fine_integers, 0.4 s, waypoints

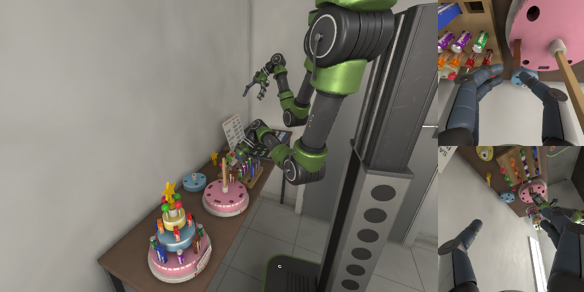R 409 -439 1262, 31 53 -79, -87 50 0, 100, tips 0 -59 146, 12 58 147, -12 58 147. L 430 -100 971, 45 -15 -88, 28 96 -2, 26, tips 0 22 145, 12 -21 147, -12 -21 147. Base. Camera 172 773 1514, 32 -85 -42, -94 -34 -5
40923,-43931,126205,-12671,21932,4387,9973,0,-5894,14573,1152,5789,14673,-1151,5789,14673,42981,-9989,97130,3625,26283,-1220,2639,0,2234,14538,1152,-2113,14660,-1151,-2116,14657,0,0,0

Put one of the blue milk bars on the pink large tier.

40942,-43928,126204,-12671,21932,4383,10013,0,-5955,14572,1152,5755,14697,-1151,5756,14697,40527,-13861,97344,10217,25602,-1495,2664,0,2181,14529,1151,-2081,14651,-1152,-2131,14652,7,-4,-2
